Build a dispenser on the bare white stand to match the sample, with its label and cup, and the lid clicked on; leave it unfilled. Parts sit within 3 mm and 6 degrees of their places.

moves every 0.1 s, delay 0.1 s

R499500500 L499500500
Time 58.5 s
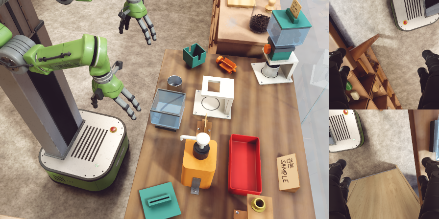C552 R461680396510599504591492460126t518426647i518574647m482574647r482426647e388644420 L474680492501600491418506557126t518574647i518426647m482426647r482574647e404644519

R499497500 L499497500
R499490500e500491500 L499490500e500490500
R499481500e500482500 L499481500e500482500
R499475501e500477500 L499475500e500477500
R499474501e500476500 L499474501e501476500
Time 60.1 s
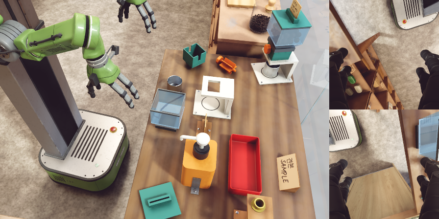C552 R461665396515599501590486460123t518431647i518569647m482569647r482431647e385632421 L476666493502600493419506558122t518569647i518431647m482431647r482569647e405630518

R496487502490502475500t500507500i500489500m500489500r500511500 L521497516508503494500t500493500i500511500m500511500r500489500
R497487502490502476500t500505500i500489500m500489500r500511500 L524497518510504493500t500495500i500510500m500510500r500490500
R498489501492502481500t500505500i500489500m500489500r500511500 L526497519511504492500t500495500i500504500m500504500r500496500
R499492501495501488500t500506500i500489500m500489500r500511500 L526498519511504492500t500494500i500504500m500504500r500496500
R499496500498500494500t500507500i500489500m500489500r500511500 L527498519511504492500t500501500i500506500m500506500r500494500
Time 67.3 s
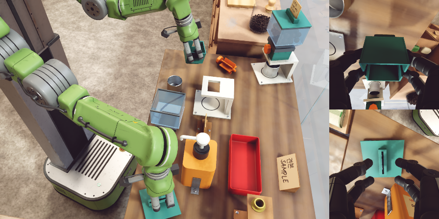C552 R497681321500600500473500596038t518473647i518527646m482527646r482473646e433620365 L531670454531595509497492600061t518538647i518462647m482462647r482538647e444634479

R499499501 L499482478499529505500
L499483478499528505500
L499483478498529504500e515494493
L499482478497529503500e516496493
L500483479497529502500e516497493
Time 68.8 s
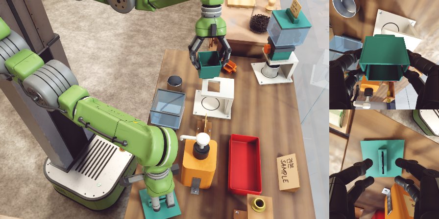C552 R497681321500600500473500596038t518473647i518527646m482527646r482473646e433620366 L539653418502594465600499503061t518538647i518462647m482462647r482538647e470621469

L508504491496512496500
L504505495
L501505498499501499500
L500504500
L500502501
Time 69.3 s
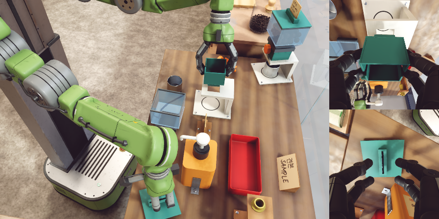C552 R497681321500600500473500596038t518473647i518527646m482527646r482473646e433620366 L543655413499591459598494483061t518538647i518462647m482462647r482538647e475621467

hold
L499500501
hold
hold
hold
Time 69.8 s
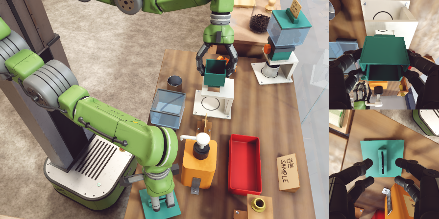C552 R497681321500600500473500596038t518473647i518527646m482527646r482473646e433620366 L543656413499591459598493483061t518538647i518462647m482462647r482538647e475622467

hold
hold
R498498501
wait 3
L499501499
L500503498501500499500
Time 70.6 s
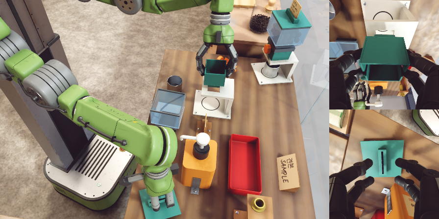C552 R497681321500600500473500596038t518473647i518527646m482527646r482473646e433620366 L543656413499591459598493483061t518538647i518462647m482462647r482538647e475622467

L500504499
L499505500
L499505501
L499504501
L498502500
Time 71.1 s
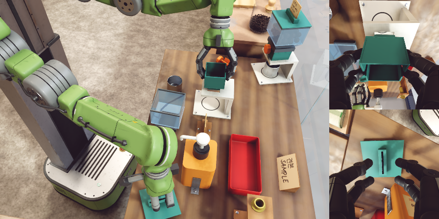C552 R497681321500600500473500596038t518473647i518527646m482527646r482473646e433620366 L543659412500591459598493483061t518538647i518462647m482462647r482538647e475623467

L497501499
L498501500498500502500
L501502502497500504500
L503502503497500505500
L503502503497500505500
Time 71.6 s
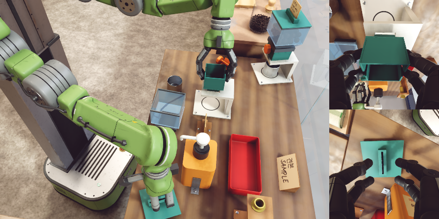C552 R497681321501600500473500596038t518473647i518527646m482527646r482473646e433620366 L543661412496590457598496483061t518538647i518462647m482462647r482538647e476623467

hold
hold
hold
hold
L499499501
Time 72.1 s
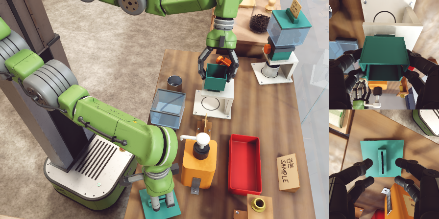C552 R497681321500600500473500596038t518473647i518527646m482527646r482473646e433620366 L544661413493589455599499483061t518538647i518462647m482462647r482538647e478622468

hold
L499502501
L499504501
L499506500
L499506500
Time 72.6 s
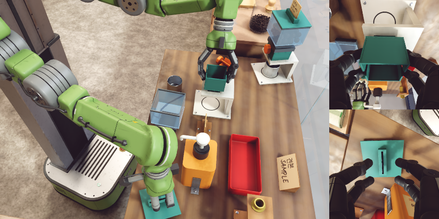C552 R497681321500600500473500596038t518473647i518527646m482527646r482473646e433620366 L544662413493589455599499483061t518538647i518462647m482462647r482538647e478623468

L499506501
L499506501t500490498i500516497m500516497r500484497
Lt500497500i500505500m500505500r500495500
Lt500501500i500499500m500499500r500501500
L498499501t500501500i500499500m500499500r500501500
Lt500501500i500498500m500498500r500501500
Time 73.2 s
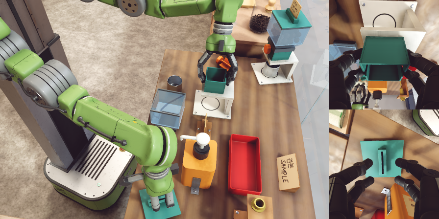C552 R497681321500600500473500596038t518473647i518527646m482527646r482473646e433620366 L544665413493589455599499483063t518540647i518461647m482461647r482540647e477624468

L499496501t500502500i500498500m500498500r500502500
L499492502t500505500i500494500m500494500r500505500
L500487503t500508500i500493500m500493500r500508500
L500484505t500506500r500506500
L500483511
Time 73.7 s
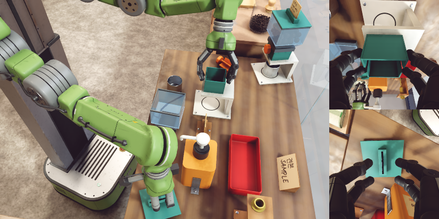C552 R497681321500600500473500596038t518473647i518527646m482527646r482473646e433620366 L544662413493589455599499483074t518545647i518456647m482456647r482545647e478623468

L501485518501501500500t500502500i500497500m500497500r500502500
L503491526505506497500t500507500i500492500m500492500r500507500
L504497532509512493500t500512500i500487500m500487500r500513500
L505506540511515492500t500513500i500486500m500486500r500514500
L506513545512516492500
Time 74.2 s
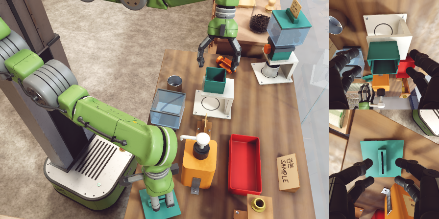C552 R497681321500600500473500596038t518473647i518527646m482527646r482473646e433620366 L546657424494592461597496475092t518554647i518446647m482446647r482553647e478619470

Re502501499 L508518546512516493500e500493508
L511519545512517493500
L515521542512517494500
L519523537513516494500
L524523532513515495500
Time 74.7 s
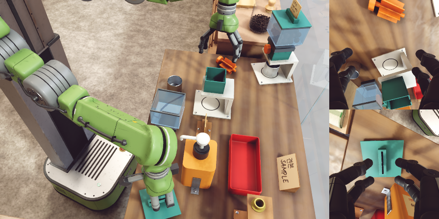C552 R497681321501600500473500596038t518473647i518527646m482527646r482473646e433620366 L553666447498598482584491446110t518563647i518437647m482437647r482563647e479616475

L526523527512515496500
R499500500 L524520522510513497500
L520516516508510497500
L514511510506507497500
L508507506504504498500
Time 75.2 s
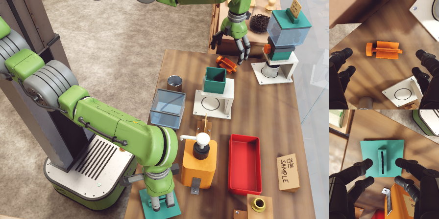C552 R497681321500600500473500596038t518473647i518527646m482527646r482473646e433621366 L566678460502600500568499426110t518563647i518437647m482437647r482563647e488616474

L503502503
hold
L499499500
hold
hold
hold
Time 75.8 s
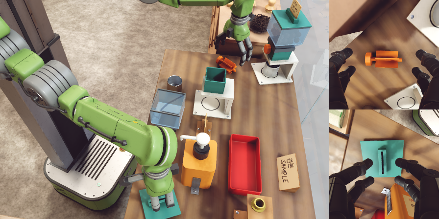C552 R497681321500600500473500596038t518473647i518527646m482527646r482473646e433621366 L569680462504600504565500424110t518563647i518437647m482437647r482563647e490616474

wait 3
L499501500500501500500
L499505500
L499510500
L499513500
L499516500
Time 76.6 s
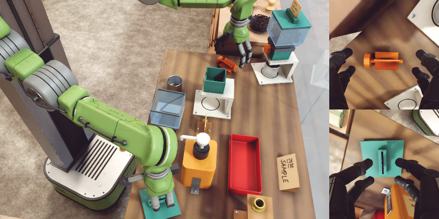C552 R497681321500600500473500596038t518473647i518527646m482527646r482473646e433621366 L569683462504600504564500423110t518563647i518437647m482437647r482563647e490617474

L498518500t500496500i500502500m500502500r500498500
L498516500t500497500
L498513500t500493501i500509502m500509502r500492502
L499508500t500497500i500503500m500503500r500497500
L499505501t500492499i500508499m500508499r500493499
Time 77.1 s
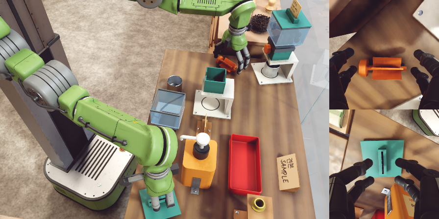C552 R497681321500600500473500596038t518473647i518527646m482527646r482473646e433621366 L569691462504600504564500423101t518558647i518441648m482441648r482559648e490620474

Lt500493500i500508499m500507499r500492499
Lt500499500i500504500m500504500r500496500
L499499500t500504500i500501500m500501500r500499500
Lt500500499i500502500
Lt500497500m500499500r500501500
Lt500498500i500501500m500502500r500498500
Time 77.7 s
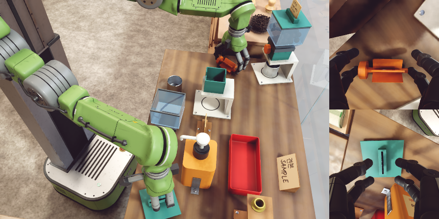C552 R497681321500600500473500596038t518473647i518527646m482527646r482473646e433621366 L569692462504600504564500423089t518554646i518449647m482447647r482553647e490620474

L498497500t500494501i500509500m500511500r500490500
L498493500t500488500i500518499m500521499r500480499
L497487497t500485500i500522499m500524499r500476499
L495481493500499500500t500490499i500515499m500522499r500478499
L492473487499495500500t500508500i500486500m500501500r500499500
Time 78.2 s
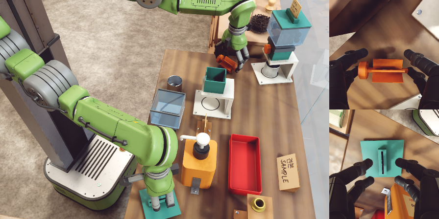C552 R497681321500600500473500596038t518473647i518527646m482527646r482473646e433621366 L568689461504600504564500423056t518539647i518467646m482450647r482551647e490620474

L489466483499490500500t500512500r500498500
Re503495499 L486461477500486500500e498495495
L484459472500484501500
L483458468500484501500m500503500r500496500
L483458468500484501500
